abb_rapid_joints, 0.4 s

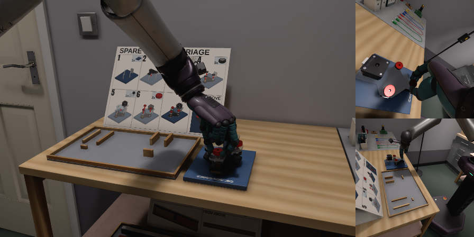R joints 40 59 40 78 100 -70 -62, 597 -264 77, 0 0 -100, -3 -100 0, 16, tips 13 31 124, 24 61 125, 7 64 125, -10 43 56, -22 42 51. Torso joints 724. Camera -26 -503 388, 83 46 -33, 48 -88 -2
MoveAbsJ [40.0,58.7,40.3,78.0,100.3,-70.4,-62.2], vmax, fine, tool0;
g_MoveTo 16.0;
Set_thumb [12.6,31.1,123.5];
Set_index [23.8,60.8,124.8];
Set_middle [6.7,63.5,124.6];
Set_ring [-9.8,42.7,55.7];
Set_little [-22.0,41.7,50.9];
Set_torso [724.1];

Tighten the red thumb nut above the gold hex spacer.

MoveAbsJ [39.9,58.7,40.3,78.0,100.4,-70.5,-62.2], vmax, fine, tool0;
g_MoveTo 0.0;
Set_thumb [25.6,58.1,112.5];
Set_index [20.9,48.1,120.1];
Set_middle [5.7,50.5,119.6];
Set_ring [-10.2,42.1,56.1];
Set_little [-21.5,41.3,50.7];
